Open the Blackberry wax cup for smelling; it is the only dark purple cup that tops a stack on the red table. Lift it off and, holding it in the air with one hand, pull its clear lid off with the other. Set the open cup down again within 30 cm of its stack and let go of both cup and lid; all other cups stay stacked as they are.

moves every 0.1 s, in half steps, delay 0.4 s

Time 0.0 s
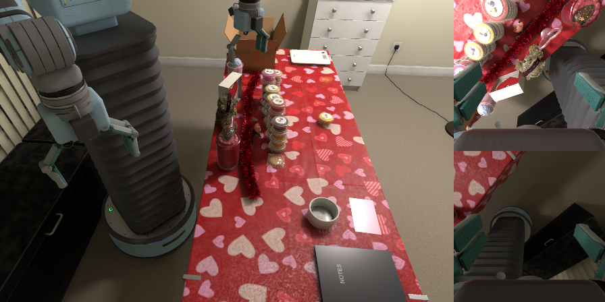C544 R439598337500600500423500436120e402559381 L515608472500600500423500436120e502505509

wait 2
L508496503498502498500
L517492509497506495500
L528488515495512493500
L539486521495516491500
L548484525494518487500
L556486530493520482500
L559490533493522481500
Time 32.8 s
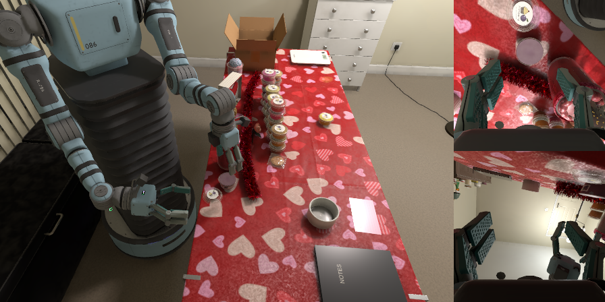C544 R469670368599516501495519598100e376639411 L499663404507600505445500583079e462618451

hold
hold
hold
hold
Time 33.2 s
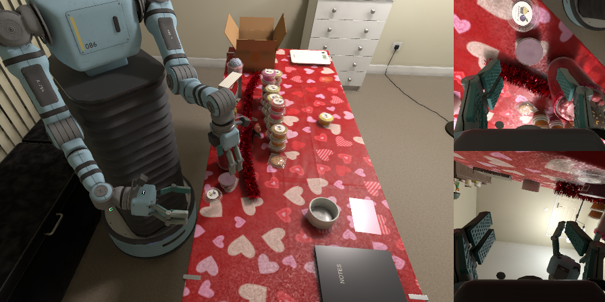C544 R469670368599516501495519598100e376639411 L499663404507600505445500583079e462618451

hold
hold
hold
hold
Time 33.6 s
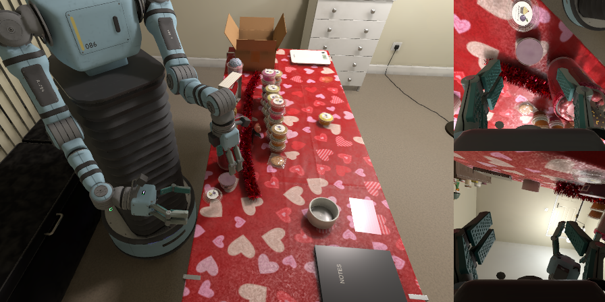C544 R469670368599516501495519598100e376639411 L499663404507600505445500583079e462618451

done
